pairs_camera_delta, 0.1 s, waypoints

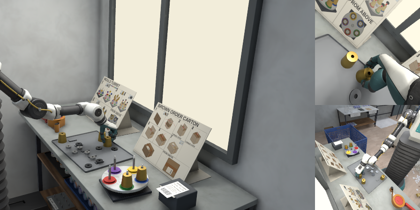R -278 194 1874, -7 95 31, 70 -17 69, 34, tips 15 22 124, 24 71 125, 6 71 125, -10 40 63, -21 39 56. Base. Camera 827, 7 -95 -31

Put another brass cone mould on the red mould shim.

position x=+2 y=-15 z=-4 rotation rx=+0.4 ry=+0.1 rz=-0.2 grip=-14 thumb thumb_x=+4 thumb_y=+35 thumb_z=-13 index index_x=-2 index_y=-20 index_z=-5 middle middle_x=+0 middle_y=-17 middle_z=-6 ring ring_x=+0 ring_y=+0 ring_z=-1 little little_x=+0 little_y=+0 little_z=-2 | base forward=+0 left=+0 turn_left=-0.1
